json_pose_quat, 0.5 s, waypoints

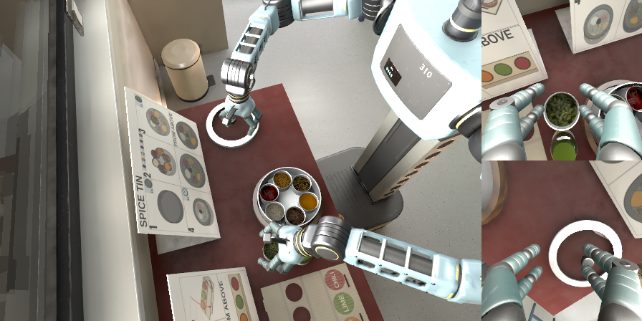R 511 -157 99, 3 4 -100, 71 -70 -1, 60, tips 19 -38 131, 19 38 131, -19 38 131, -19 -38 131. L 573 234 116, 49 -23 -84, -42 -91 0, 50, tips 19 33 131, 19 -33 131, -19 -35 131, -19 35 131. Base. Camera 632 345 910, -8 -42 -90, -94 33 -7
{"right": {"position": [0.511, -0.157, 0.099], "rotation": [0.013, -0.923, -0.385, -0.024], "gripper": 0.060, "thumb": [0.019, -0.038, 0.131], "index": [0.019, 0.038, 0.131], "middle": [-0.019, 0.038, 0.131], "ring": [-0.019, -0.038, 0.131]}, "left": {"position": [0.573, 0.234, 0.116], "rotation": [0.061, 0.936, -0.208, 0.277], "gripper": 0.050, "thumb": [0.019, 0.033, 0.131], "index": [0.019, -0.033, 0.131], "middle": [-0.019, -0.035, 0.131], "ring": [-0.019, 0.035, 0.131]}, "base": [0.000, 0.000, 0.000]}

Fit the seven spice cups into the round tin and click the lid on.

{"right": {"position": [0.528, -0.229, 0.089], "rotation": [-0.001, -0.960, -0.280, -0.002], "gripper": 0.061, "thumb": [0.019, -0.039, 0.131]}, "left": {"position": [0.486, 0.118, 0.130], "rotation": [0.080, 0.921, -0.270, 0.269], "index": [0.019, -0.034, 0.131], "middle": [-0.019, -0.030, 0.131], "ring": [-0.019, 0.030, 0.131]}}
